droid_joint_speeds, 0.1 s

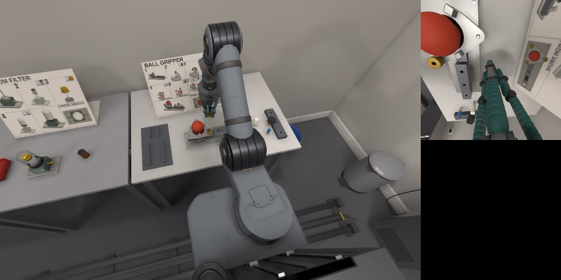R joints -5 5 49 99 -9 37 -144, 612 14 89, 1 0 -100, 71 71 1, 24. Torso joints 825. Camera 6 153 843, 51 -12 -85, -23 -97 0

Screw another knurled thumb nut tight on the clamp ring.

[-0.11, -0.20, -0.34, 0.28, -0.02, 0.03, -0.35, 0.89, 0.000]
